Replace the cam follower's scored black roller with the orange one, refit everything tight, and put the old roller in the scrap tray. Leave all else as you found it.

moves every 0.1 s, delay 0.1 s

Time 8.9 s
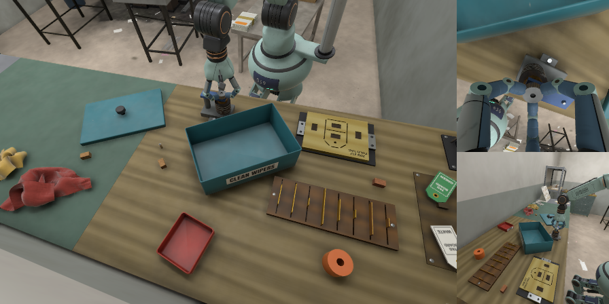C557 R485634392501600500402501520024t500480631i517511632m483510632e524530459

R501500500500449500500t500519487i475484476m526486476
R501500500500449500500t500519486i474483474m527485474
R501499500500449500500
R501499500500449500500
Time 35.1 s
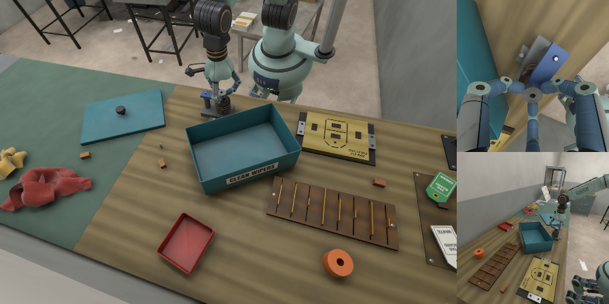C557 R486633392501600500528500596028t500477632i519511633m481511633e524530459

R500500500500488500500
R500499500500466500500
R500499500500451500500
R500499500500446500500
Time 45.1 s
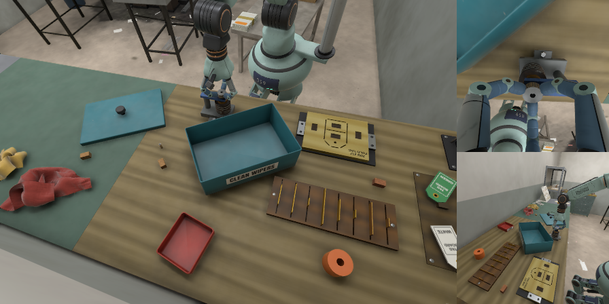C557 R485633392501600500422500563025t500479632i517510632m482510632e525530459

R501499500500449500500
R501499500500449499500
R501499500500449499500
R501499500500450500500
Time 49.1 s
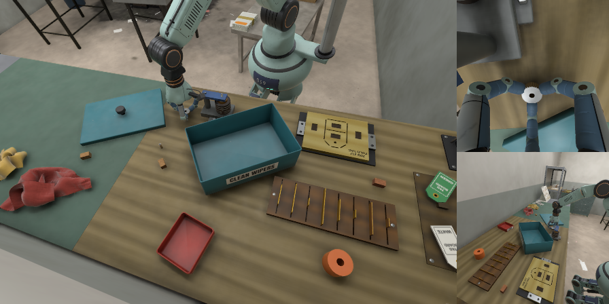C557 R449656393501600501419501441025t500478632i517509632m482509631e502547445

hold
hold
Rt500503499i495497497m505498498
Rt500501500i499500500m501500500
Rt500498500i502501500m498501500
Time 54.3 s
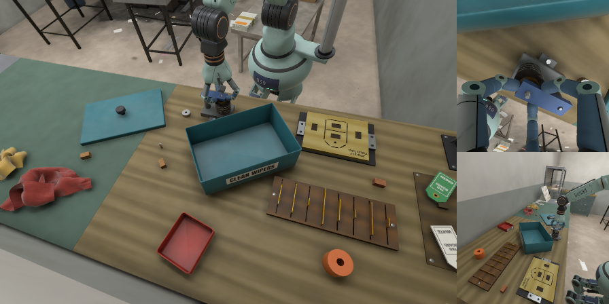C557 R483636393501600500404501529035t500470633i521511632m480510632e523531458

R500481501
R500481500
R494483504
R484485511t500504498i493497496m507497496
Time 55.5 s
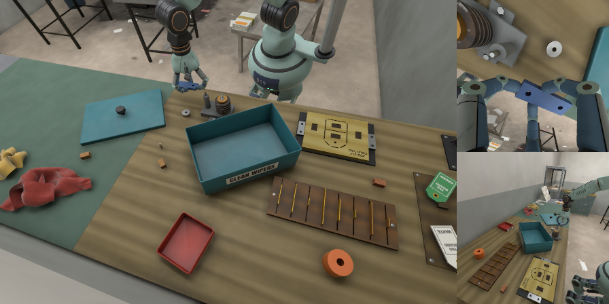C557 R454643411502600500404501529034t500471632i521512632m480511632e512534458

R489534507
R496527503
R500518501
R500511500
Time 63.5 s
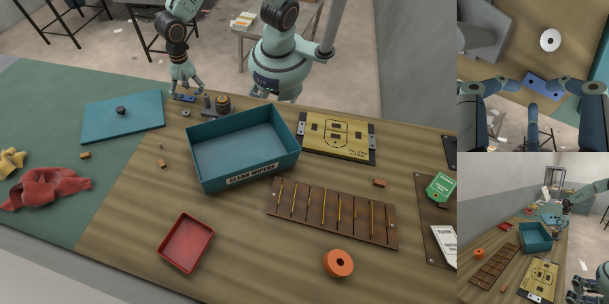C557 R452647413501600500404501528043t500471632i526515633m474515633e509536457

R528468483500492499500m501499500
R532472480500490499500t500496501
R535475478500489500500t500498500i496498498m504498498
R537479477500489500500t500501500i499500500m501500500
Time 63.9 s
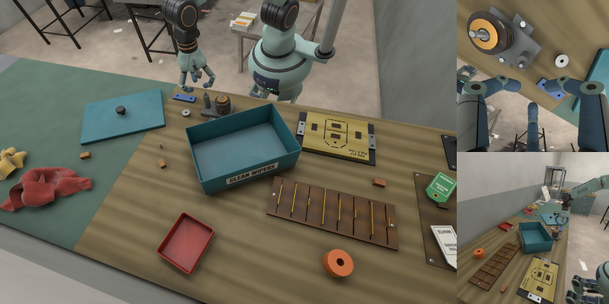C557 R467632403500600500401500512042t500469633i524514633m476514632e520530461

R539484476500490499500
R537493476500491499500
R529509480500492499500i501500500
R520524487499494499500m499500500
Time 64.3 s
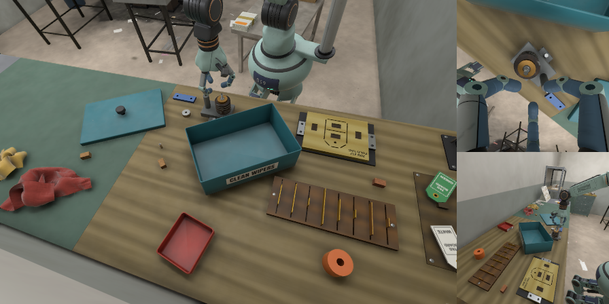C557 R481628395500600501400500500039t500472633i524514633m477514632e524529462

R511527493
R503521498500499500500
R500515500
R499510500
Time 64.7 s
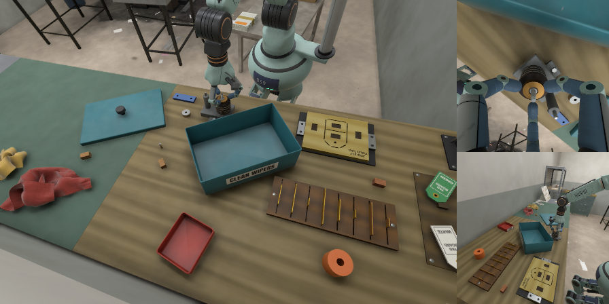C557 R486638392501600501400501495040t500472633i524514632m476514632e523531458

hold
R500501500
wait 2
Rt500505500i496498500m504498500
hold
Rt500505500m504498500
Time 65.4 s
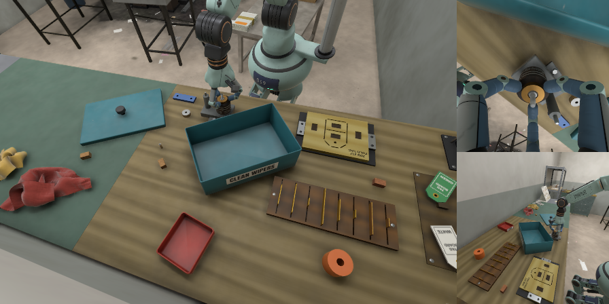C557 R485640392501600500400501495039t500473633i523513632m476514632e523531457

Rt500501500m504498500
R500501500t500500499i498499499m502499499
Rt500502498i495497497m505497497
Rt500505497i492495495m507496495
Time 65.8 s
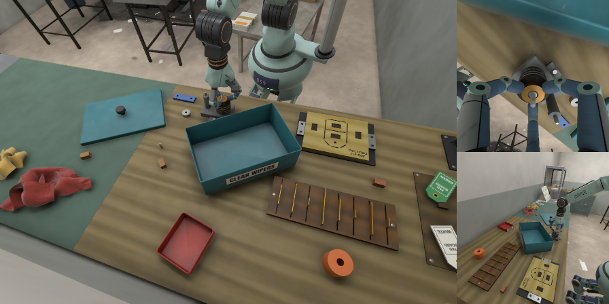C557 R485640392501600500400501495033t500476632i521512632m480512632e523531457

Rm507496496
R500498500i493496497
R500493500t500504498m506496497
R500487500
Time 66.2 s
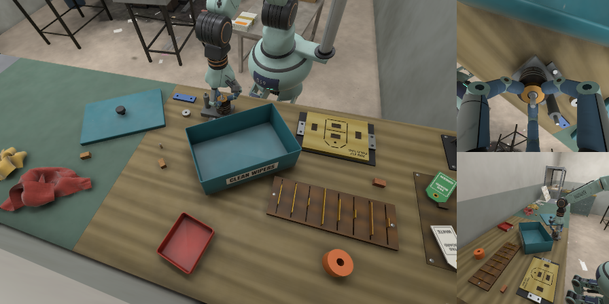C557 R485639392501600501400501495030t500476632i520511631m480512631e523531457

R500482500
R500478500
R500477500
R493482497500502500500
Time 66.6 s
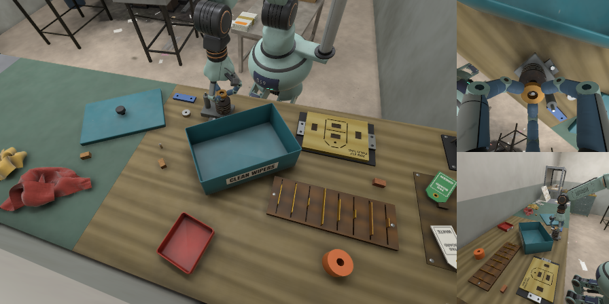C557 R486631392501600500400501495030t500476632i520511632m480511631e525529460

R481490492500504500500
R469502487500507500500
R462515484500510500500
R460523483500512500500
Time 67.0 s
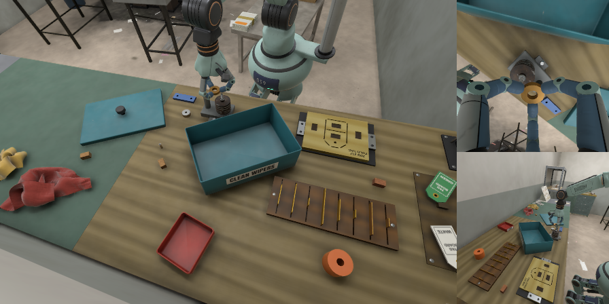C557 R478628389501600500400501501030t500476632i520511632m480511631e522532457

R459527483500513500500
R460528484500514501500
R461528484500514501500
R462528484499512501500
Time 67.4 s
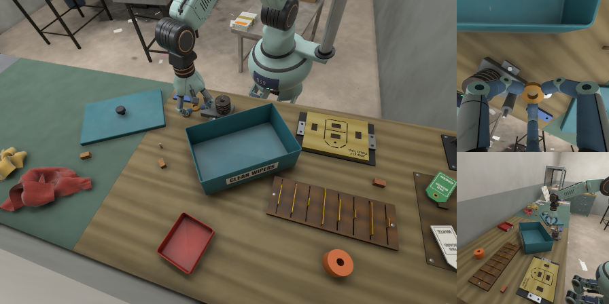C557 R458641380501600501403501523030t500476632i520511632m480511631e506546442

R464529485499510501500
R472526489500508501500
R482522492500505501500
R491516496499502501500
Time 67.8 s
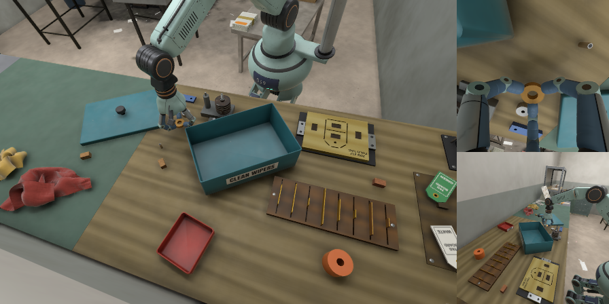C557 R445653374501600501407501537030t500476632i520511632m480511631e497559435

R497512499
R500507500
hold
hold
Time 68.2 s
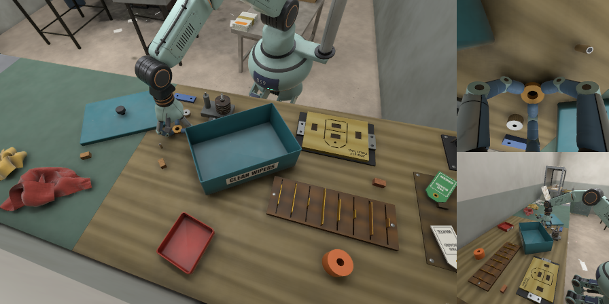C557 R443657374501600500407501538030t500476632i520511632m480511631e496560434

R500500500
hold
Rt500502499i496498498m503498499
Rt500499500i499500500m501500500
Rt500498500i502501500m498501500
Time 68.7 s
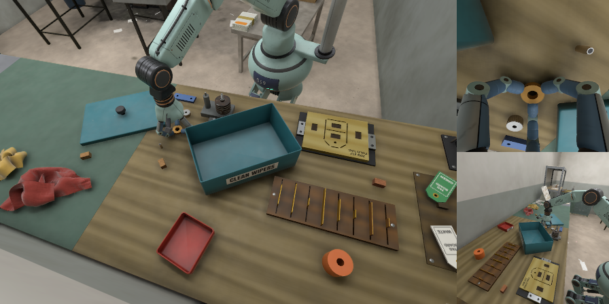C557 R443658374501600500407501538031t500476632i520511632m480511632e496560434

Rt500496500i504502500m497502500
Rt500494501i506503500m494503500
Rt500495500i505503500m495503500
Rt500497500
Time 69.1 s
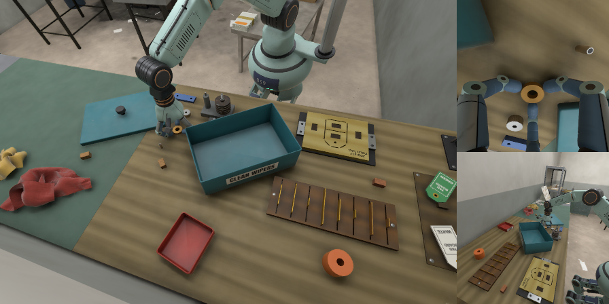C557 R443657374501600500407501538041t500471632i525513632m476514632e496560434

Rt500499500
R500496500
R500488500
R507478503499499501500m500500501
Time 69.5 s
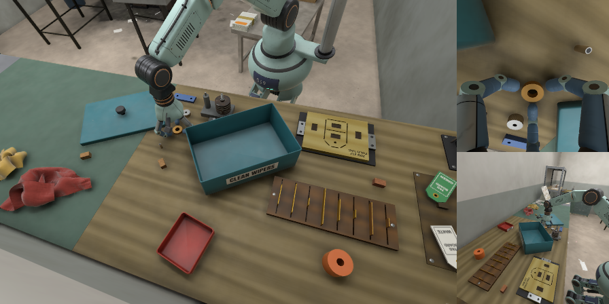C557 R443655374501600500407501538046t500469633i527515632m473515632e497559435

R520472509496496502500
R530468513493493505500
R535469516491492507500
R538470517490490508500
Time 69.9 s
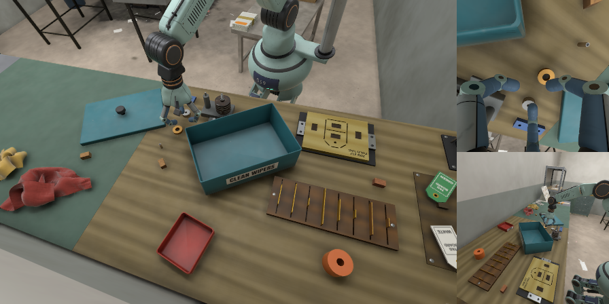C557 R452644378495600492405498531046t500469633i527515632m473515633e505547442

R538473516490489508500
R538474517490489509500
R539474517490490509500
R539476517491491509500
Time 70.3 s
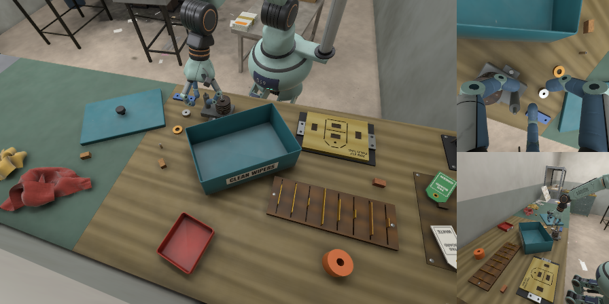C557 R471630386483595472402487515046t500469633i527515632m473515633e526527465

R540479517492491508500
R534487515495493506500
R523498510497496504500
R511505504
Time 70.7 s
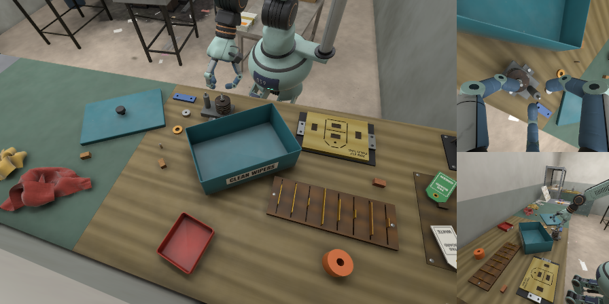C557 R485624392477589461403478507046t500469633i527515632m473515633e537522481

R504504501500499500500
R501501500500500500500
hold
hold
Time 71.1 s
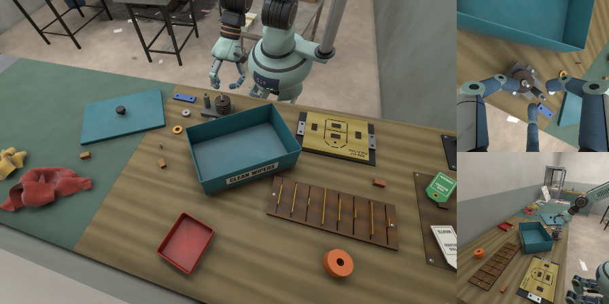C557 R486625392477589461403477507046t500469633i527515632m473515633e537522482

hold
Rt500498502i502502503m498501502
Rt500488509i511507510m489507509
Rt500470515i527516515m473516515
Rt500457512i535521512m464521512
Ri532519505m468519505
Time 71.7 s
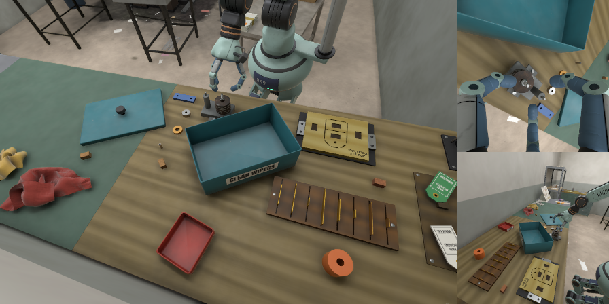C557 R486625392477589461403477507086t500449645i544525645m456525646e537522481

Rt500477499i520512499m480512499
hold
hold
hold
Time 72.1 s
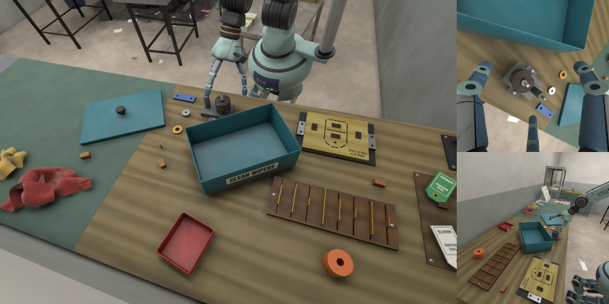C557 R486625392477589461403478507142t500419647i570541647m430541647e537522481

R499507500t500513500i490494500m510494500
R499514500t500513500
R499517500t500511500i490494500m509495500
R500517500t500507499i491495499m508495499
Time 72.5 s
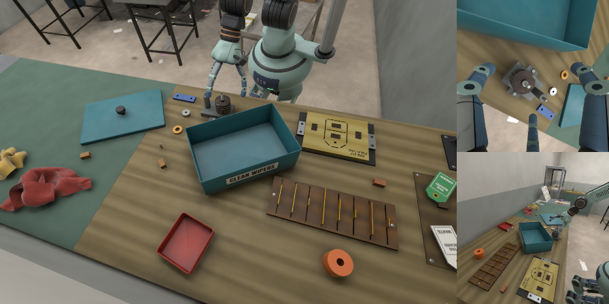C557 R485629392477589461403478507125t500430647i561536647m439536647e536523479

R500517500t500505500i490494500m509495500
R500516500t500505500i490494500m509495500
R500515500t500506500i490494500m510494500
R500515500t500507500i490494500m509494500
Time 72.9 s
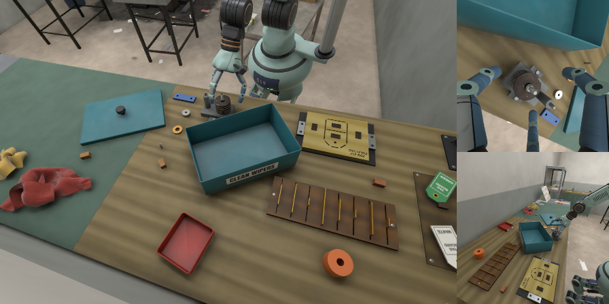C557 R485636392477589461403477507105t500436647i550529647m448530647e533524475

R500515500t500508500i491495500m509494500
R500515500t500508500i496497500m504498500
R500512500t500508500i497498500m504498500
R500509500t500508500m503498500
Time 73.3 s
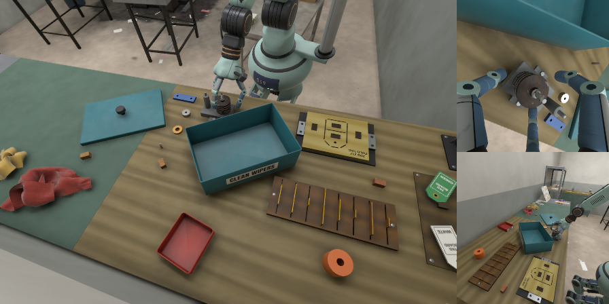C557 R485642392477589461403477507086t500445647i542524647m457525647e532525471

Rt500498500i497498500
R500501500t500502500i492495499m509495499
Ri498499500m502499500
Rt500508499i495497499m506497499
